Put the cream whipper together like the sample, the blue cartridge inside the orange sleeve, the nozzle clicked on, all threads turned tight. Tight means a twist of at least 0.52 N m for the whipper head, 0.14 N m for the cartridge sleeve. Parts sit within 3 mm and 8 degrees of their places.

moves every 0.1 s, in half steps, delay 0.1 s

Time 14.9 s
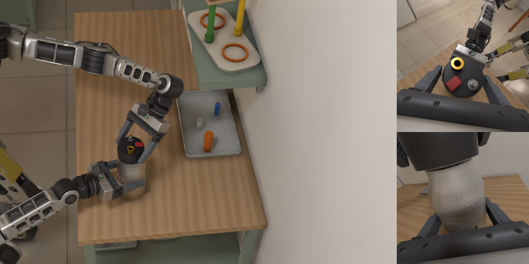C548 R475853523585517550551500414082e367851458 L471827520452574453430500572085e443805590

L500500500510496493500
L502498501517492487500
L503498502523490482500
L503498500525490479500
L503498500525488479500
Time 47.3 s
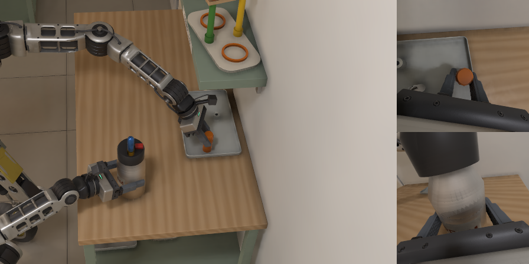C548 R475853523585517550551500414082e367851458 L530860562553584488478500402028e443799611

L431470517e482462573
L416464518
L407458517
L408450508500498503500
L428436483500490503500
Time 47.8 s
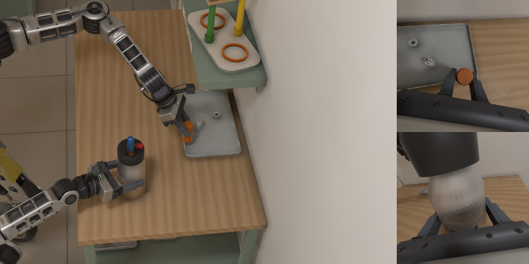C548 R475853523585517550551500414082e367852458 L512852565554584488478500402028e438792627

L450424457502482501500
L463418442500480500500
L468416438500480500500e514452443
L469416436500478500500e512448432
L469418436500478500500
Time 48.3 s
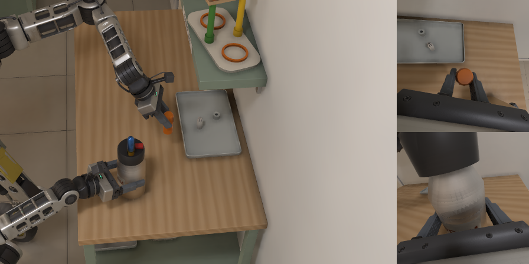C548 R475853523585517550551500414082e367851459 L497829553554584497495499400028e439779619

L468418438500480500500
L470416439500480500500
L468418438500480500500
L469420436500480500500
L467420437500478500500
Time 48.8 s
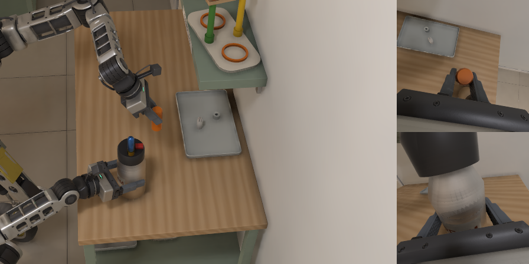C548 R475853523585517550551500414082e367851459 L489809538554584506513499401028e438769603

L464426437500478500500
L455448436500480500500
L448474438500480500500
L453494452500484500500
L465506470500490500500
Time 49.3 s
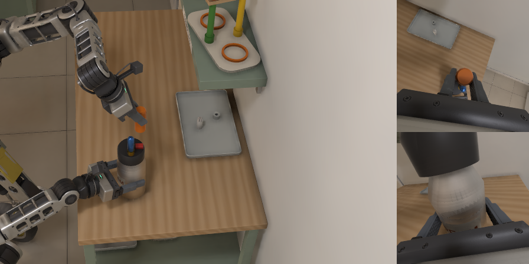C548 R475853523585517550551500414082e367851459 L478794520551584517532500405028e432761580

L482508487
hold
L500500500500500500500
hold
L500502500
L500520500
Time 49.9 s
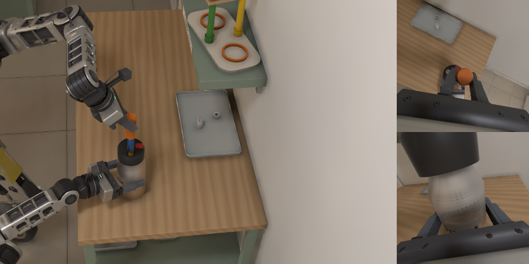C548 R475853523585517550551500414082e367851459 L473794516551584519536500407028e431761575

L501538498
L501550498
L500552500
L499546502
L500534500
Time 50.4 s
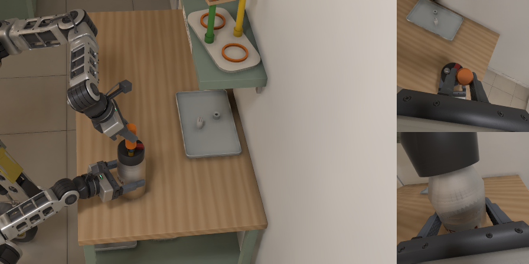C548 R475853523585517550551500414082e367851459 L473805516551584520536500407028e433765576

L500518500
L500506500
hold
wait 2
L500504500
L500508500
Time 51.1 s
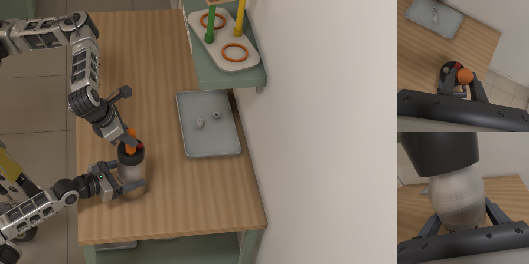C548 R475853523585517550551500414082e367851459 L473809516551584519536500407028e434767577

L500512500
L500510500
L500510500
L500510500
L500512500
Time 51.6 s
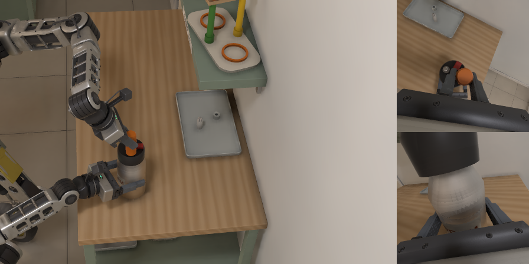C548 R475853523585517550551500414082e367851458 L473811516551584520536500407028e435768577

R500500500500500500500 L500500500
hold
hold
hold
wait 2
L500500500500500500510
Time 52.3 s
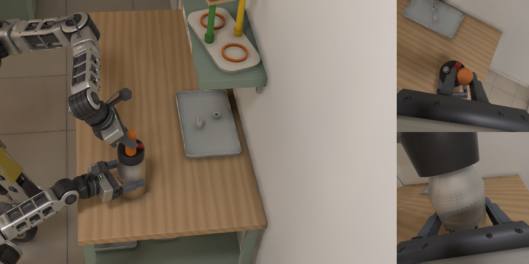C548 R475853523585517550551500414082e367851458 L473811516551584519536500407028e435768577

L500500500500500500509
hold
L500500500498498503500
L500502500495494511500
L498502499492490519500
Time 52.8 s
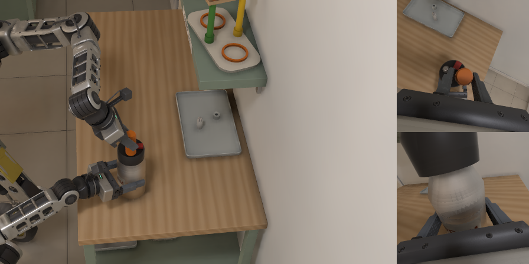C548 R475853523585517550551500414082e367851458 L473811516548586519538499408037e435769577

L496502499488488523500
L496502499486488527500
L497504500485486528500
L498504499485486528500
L498506499485486528500
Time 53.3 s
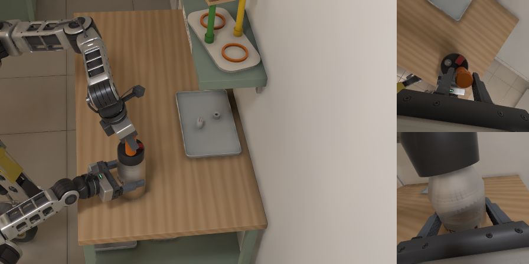C548 R475853523585517550551500414082e367851458 L473812516526596512548498412037e436771577

L498508499485486528500
L498506499486488527500
L498506499489490522500
L500504500492492514500
L500502500495472506500
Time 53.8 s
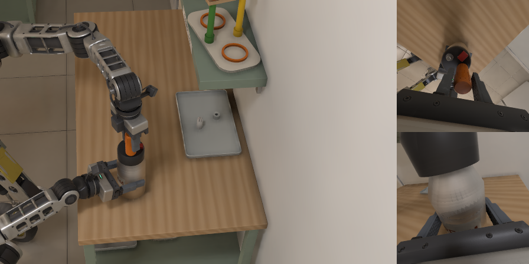C548 R475853523585517550551500414082e367851458 L472814516502600501558500419037e438775577

L500500500498440503500
L500500500500418500500
L500500500500412500500
L498500499500412500500
L500500500500410500500
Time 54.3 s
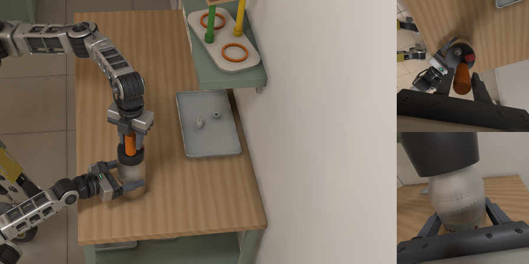C548 R475853523585517550551500414082e367851458 L472814516500600500595500468037e438775577

L501500498500434500500
L500500500500470500500
L500500500
hold
L500500500500500500485
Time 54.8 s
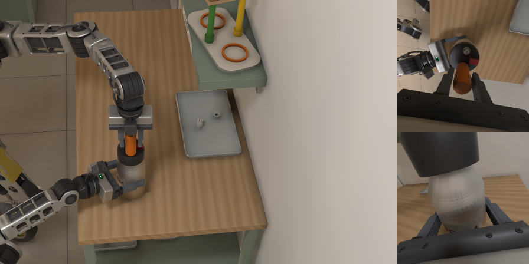C548 R475853523585517550551500414082e367851458 L472814516500600500600500506037e438775577

hold
hold
hold
L500500500500500500492
L500500500500528500500
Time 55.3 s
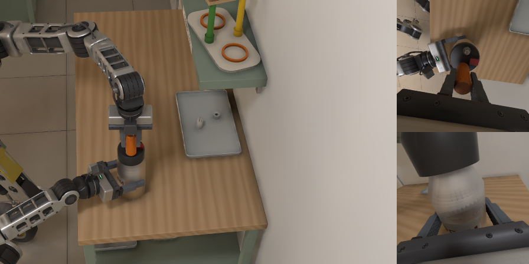C548 R475853523585517550551500414082e367851458 L472814516500600500600500506028e438775577

L500500500500570500500
L502500501500598500500
L502500501500606500500
L500500500500608500500
L500502500501608498500
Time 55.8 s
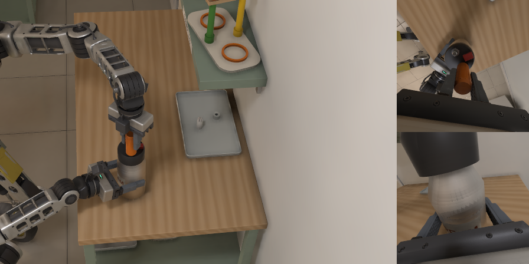C548 R475853523585517550551500414082e367851458 L472814516499600500578500438028e438776577

L500502500501608498500
L502500501500606500500
L503500500500606500500
L501500498501608498500
L500500500501608498500
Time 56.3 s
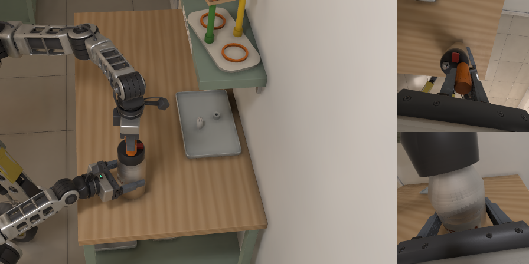C548 R475853523585517550551500414082e367851458 L472814516499600500490500400028e438777577

L502500501498608499500
L502500501498608499500
L501500498501608498500
L501500498501606498500
L502500501498606499500
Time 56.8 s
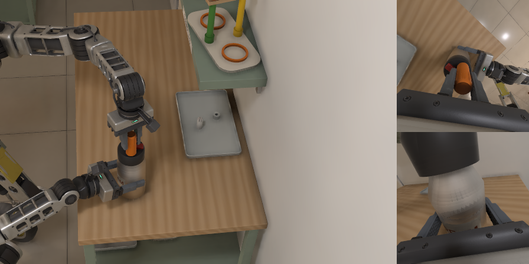C548 R475853523585517550551500414082e367851458 L472814516500600501411500455028e438777576

L502500501498608499500
L501500498498608499500
L501500498500608500500
L501500498498608499500
L500500500498606499500
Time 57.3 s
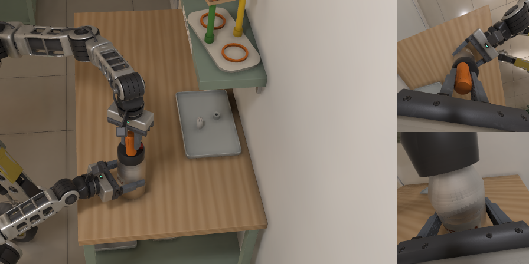C548 R475853523585517550551500414082e367851458 L472814516500600500414499550028e438778576

L500500500498606499500
L501500498500608500500
L501500498500608500500
L501500498500608500500
L500500500498608499500
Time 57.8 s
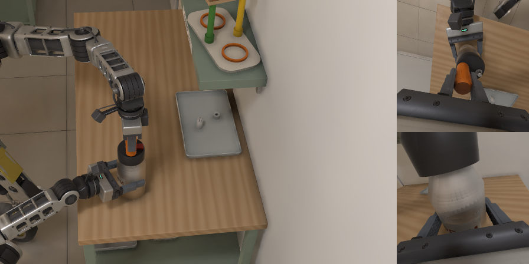C548 R475853523585517550551500414082e367851458 L472814516500600500495500600028e438779576

L500500500498606499500
L500500500500606500500
L501500498500580500500
L500500500500538500500
hold
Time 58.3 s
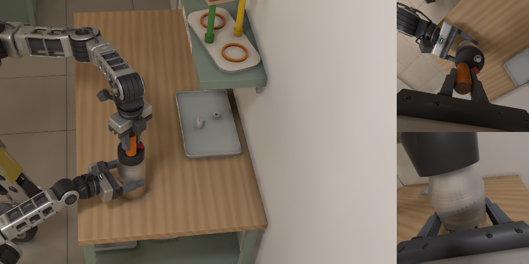C548 R475853523585517550551500414082e367851458 L472814516500600500572500570028e439779576

hold
L500500500500500500510
L500500500500500500509
hold
L500500500500470500500
